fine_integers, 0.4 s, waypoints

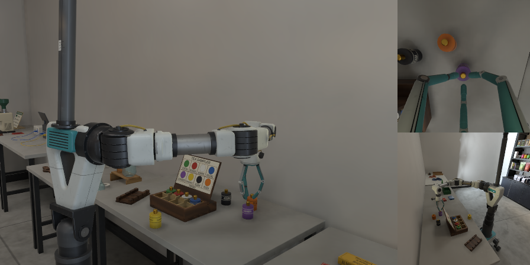R 645 -354 100, 0 0 -100, -66 -75 0, 28, tips 0 -20 200, 17 10 199, -18 10 199. Base. Camera -657 -987 610, 81 56 -16, 57 -82 1
64498,-35434,10039,29399,-11031,-42,2755,0,-2028,19981,1735,1015,19950,-1753,994,19944,0,0,0

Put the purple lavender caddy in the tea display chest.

64468,-35360,8262,29445,-11050,69,2764,0,-2023,19984,1747,1012,19945,-1744,981,19939,4,-12,1
